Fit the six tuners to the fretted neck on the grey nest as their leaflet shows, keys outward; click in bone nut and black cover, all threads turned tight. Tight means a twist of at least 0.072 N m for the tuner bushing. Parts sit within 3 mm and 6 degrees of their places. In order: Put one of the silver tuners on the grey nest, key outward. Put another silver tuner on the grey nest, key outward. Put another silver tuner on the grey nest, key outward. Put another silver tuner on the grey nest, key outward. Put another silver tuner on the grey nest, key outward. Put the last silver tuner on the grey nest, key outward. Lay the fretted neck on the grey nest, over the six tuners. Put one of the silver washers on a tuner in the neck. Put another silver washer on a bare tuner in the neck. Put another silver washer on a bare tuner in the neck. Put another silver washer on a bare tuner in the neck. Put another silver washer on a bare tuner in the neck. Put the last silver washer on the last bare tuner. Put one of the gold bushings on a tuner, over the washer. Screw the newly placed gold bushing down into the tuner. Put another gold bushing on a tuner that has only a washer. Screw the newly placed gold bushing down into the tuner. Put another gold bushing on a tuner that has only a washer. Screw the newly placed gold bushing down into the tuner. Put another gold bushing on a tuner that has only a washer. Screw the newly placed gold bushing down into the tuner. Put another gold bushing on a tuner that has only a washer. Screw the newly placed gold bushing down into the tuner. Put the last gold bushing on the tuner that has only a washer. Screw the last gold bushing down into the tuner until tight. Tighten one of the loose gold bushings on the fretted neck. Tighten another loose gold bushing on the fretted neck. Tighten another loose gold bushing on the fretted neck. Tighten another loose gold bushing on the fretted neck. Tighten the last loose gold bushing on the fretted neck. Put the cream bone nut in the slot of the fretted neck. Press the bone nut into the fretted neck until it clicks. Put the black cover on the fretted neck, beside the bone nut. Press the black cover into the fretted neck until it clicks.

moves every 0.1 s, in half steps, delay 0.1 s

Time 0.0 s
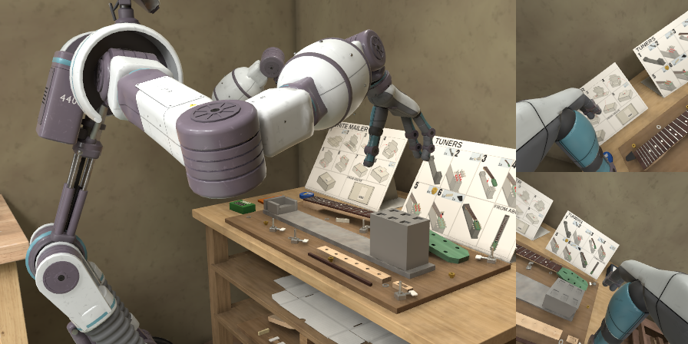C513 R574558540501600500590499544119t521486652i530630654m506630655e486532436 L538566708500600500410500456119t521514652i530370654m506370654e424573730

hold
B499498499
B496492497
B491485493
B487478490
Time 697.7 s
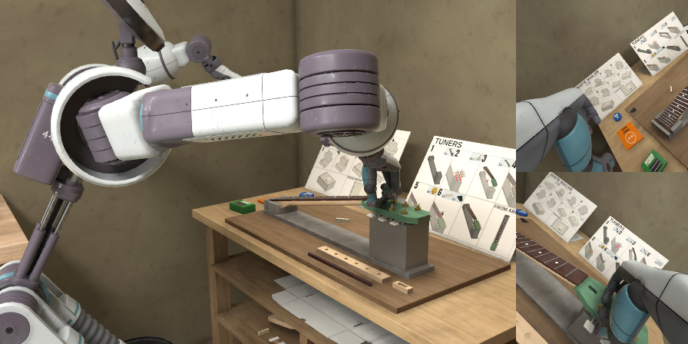C513 R574597573505600505573493568000t524543634i527573636m509554593e529516443 L478552721500600500407500464042t522484647i521399648m509445593e342529716

R500500500500504500500t501498500i501494500
R500500500500504500500t500499499i500499499
R500502500t501506497i501494496m500500498
R498502500500502500500t501512494i502489493m500500496
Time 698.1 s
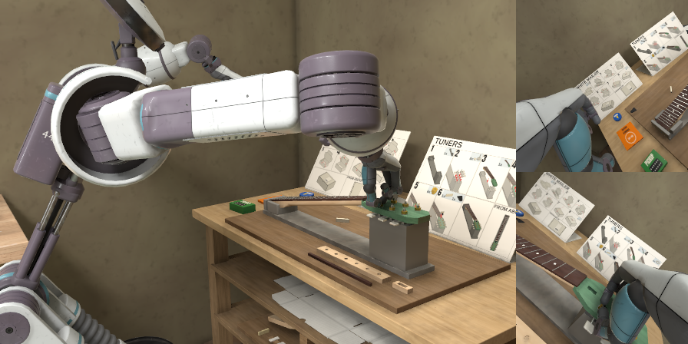C513 R574597573505600506575492566000t524543633i527570636m509554593e529516443 L478553721500600500407500464042t522484647i521399648m509445593e342529716

R498500500500512500500t502516492i503485491
R498500500500526500500m500500496
R498500500500536500500t502516492i503484491m500500496e512496521
R498500500498538500500t503516492m500500496
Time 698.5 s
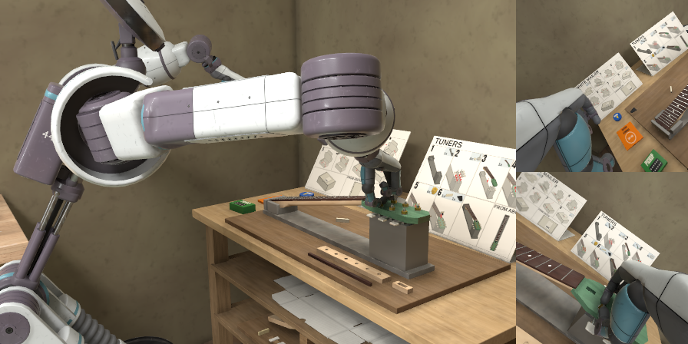C513 R574597573505600505583493556000t523543633i527571636m509554587e530517444 L478552721500600500407500464042t522484647i521399648m509445593e342529716

R496500502498538500500m500500496
R498500502498538500500m500500496
R498500504498538500500
R498502502498538500500t504516491m500501497e520494540
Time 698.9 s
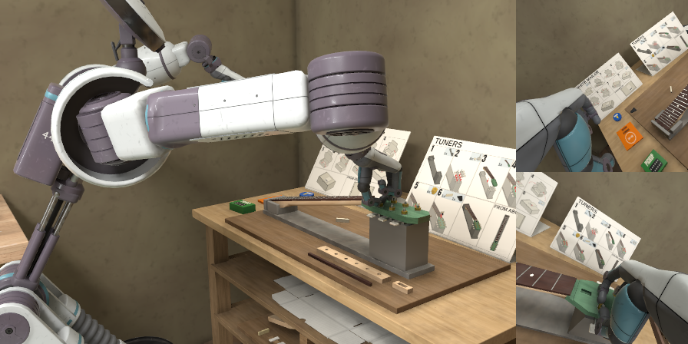C513 R574597573506600503595493531000t523544634i535569636m509554582e533516450 L478552721500600500407500464042t522484647i521399648m509445593e343529716

R498502502498538500500
R498502502498538500500
R498500502498538500500t508516491i496485490m500501498e520494548
R500500502498540500500
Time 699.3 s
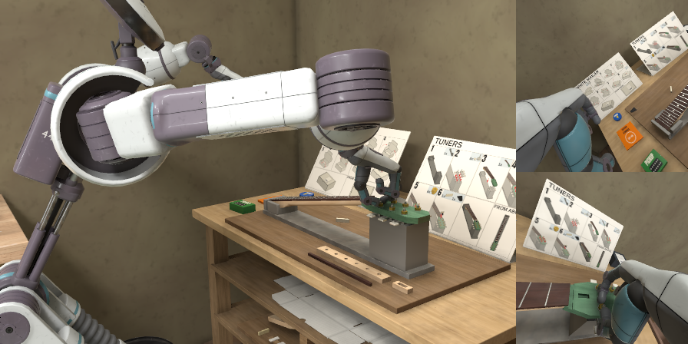C513 R574597573507600501600493503000t520544633i534569636m509555580e537516458 L478553721500600500407500464042t522484647i521399648m509445593e342528716

R500502498498540500500
R501502492498540500500i503485490e518498544
R499500492498530500500e513496533
R501500492500516500500i503487492e505498516
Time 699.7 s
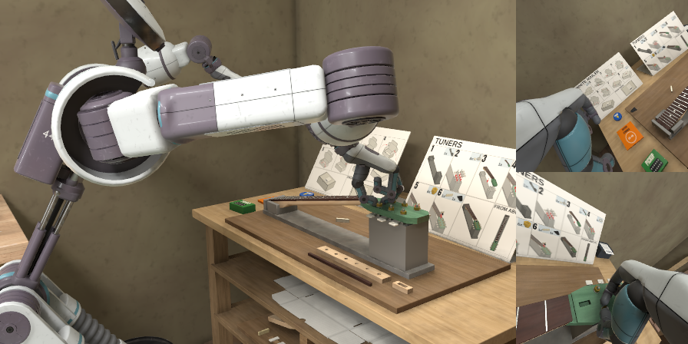C513 R573597574507600499597493476000t521543634i527569636m509556578e541515468 L478553721500600500407500464042t522484647i521399648m509445593e342529716

R501500492500508500500t502509496i501494497
Rt497500500i499501501
R499498492498504500500t497499500
Rt497499500i499502500
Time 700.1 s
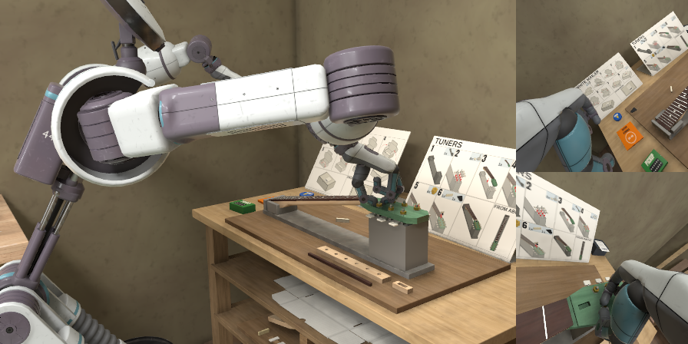C513 R573597574506600499595493471000t522542634i528568636m509556578e542515471 L478553721500600500407500464042t522484647i521399648m509445593e342529716

R501500494500502500500t498499500i499503500
R499500494500504500500t499498500i499503500
Rt500494499i499507500m500500502
Rt502497499i499506499m500499507
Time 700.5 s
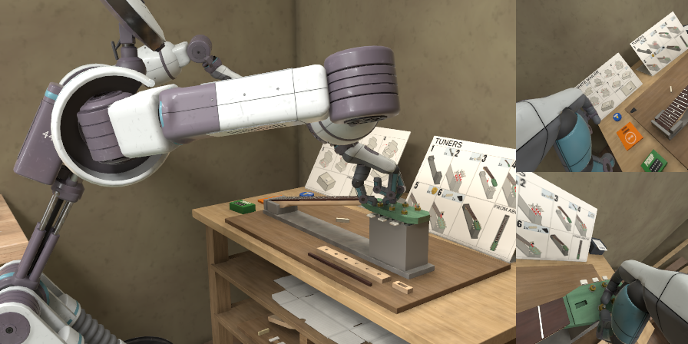C513 R573597573507600498595493468003t519540634i527572636m509556578e542515472 L478552721500600500407500464042t522484647i521399648m509445593e343529716

Rt504500500m500498509
Ri500501500m500498509
Rm500500507
R502500500500476500500t501501500
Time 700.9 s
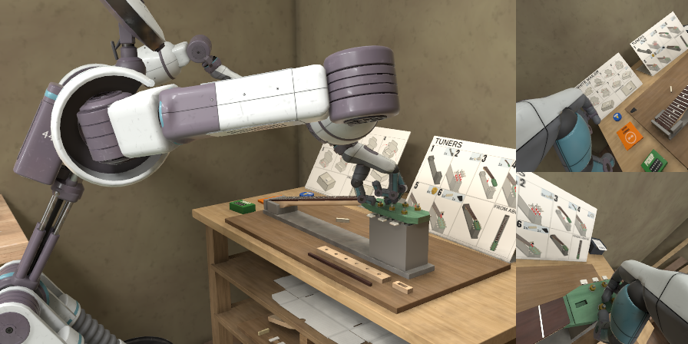C513 R573597573507600498595493468006t523539633i526577635m509554589e542515472 L478553721500600500407500464042t522484647i521399648m509445593e342529716

R504500498502440500500m499501503e474500429
R504500496502416500500
R503498494502408500500m500500501e455508397
R502498496504410500500 Le502506502
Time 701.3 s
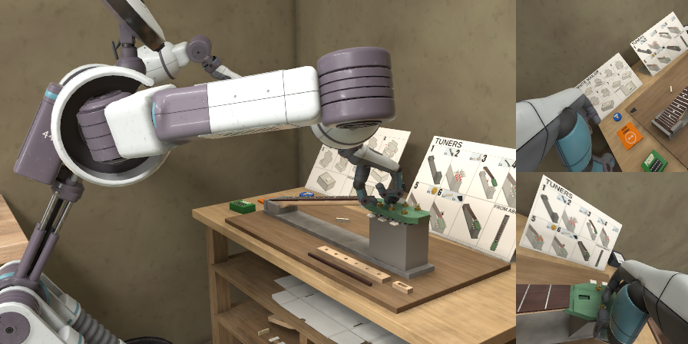C513 R574597573507600500599494512006t524539633i526577636m508555593e538515460 L478552721500600500407500464042t522484647i521399648m509445593e342529716

R504498500504414500500e457504420
R504502500504430500500
R506498503504462500500
Rt500503500i500497500
